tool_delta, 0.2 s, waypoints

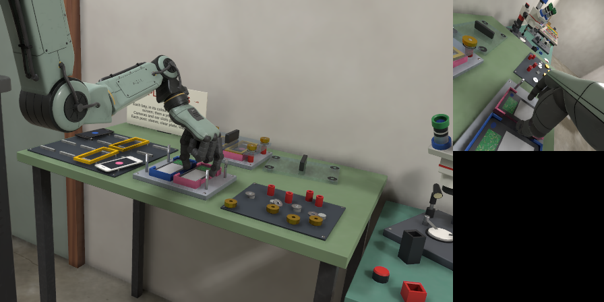R -36 390 1049, 0 100 -1, 89 0 -46, 38, tips 19 17 148, 19 94 150, 8 53 76, -14 52 67. Camera 431, 3 31 95, 100 -8 0

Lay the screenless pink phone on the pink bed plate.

R500499480500500499499t500501500i500500500m500499505r500498505
